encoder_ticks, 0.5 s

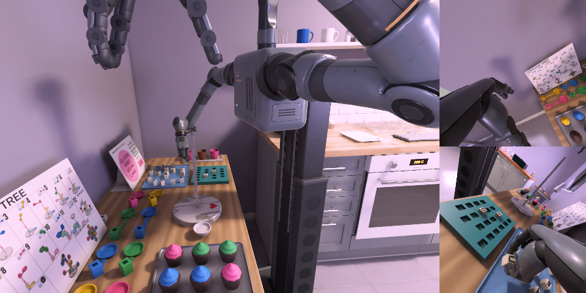R joints 15 93 -75 79 -22 56 38, 317 -481 74, 0 0 -100, 5 100 0, 5, tips 16 30 123, 25 60 125, 6 44 67, -13 40 59. L joints -23 81 66 122 95 -97 20, 392 463 571, 0 0 -100, -100 0 0, 96, tips 17 13 122, 29 -106 123, 6 -107 125, -18 -107 121. Torso joints 790. Base. Camera 395 752 549, -21 -93 -31, -97 23 -3
2218,3105,1199,2945,1793,2685,2481,5,16,30,123,25,60,125,6,44,67,-13,40,59,1788,2973,2805,3435,3126,947,2278,96,17,13,122,29,-106,123,6,-107,125,-18,-107,121,790,0,0,2048

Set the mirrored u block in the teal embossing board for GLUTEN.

1999,3239,1259,3325,2209,2326,2309,0,20,42,120,24,49,121,6,45,64,-13,41,57,1788,2975,2804,3435,3126,948,2280,96,17,13,122,29,-106,123,6,-107,125,-18,-107,121,790,0,0,2048
